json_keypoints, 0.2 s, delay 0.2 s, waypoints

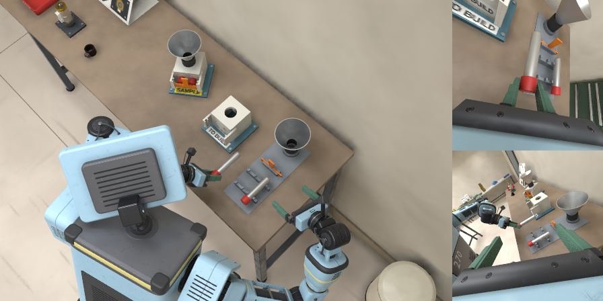R 423 -332 1144, 37 85 -37, 84 -47 -25, 110. L 438 -16 940, 52 -49 -70, -26 -87 41, 31. Base. Camera -93 -522 2701, 33 27 -91, 48 -87 -8
{"right": {"points": [378.9, -434.5, 1189.0, 368.2, -301.5, 1160.6, 477.9, -363.1, 1128.1]}, "left": {"points": [375.9, 42.4, 1024.5, 431.3, -38.5, 950.8, 444.8, 6.2, 929.6]}, "base": [0.0, 0.0, 0.000]}

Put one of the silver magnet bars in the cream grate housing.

{"right": {"points": [378.3, -434.6, 1189.1, 367.6, -301.6, 1160.5, 477.3, -363.3, 1128.1]}, "left": {"points": [390.3, 124.4, 1008.4, 443.7, 35.4, 947.2, 448.1, 49.7, 933.6]}, "base": [-0.6, -0.5, 0.000]}
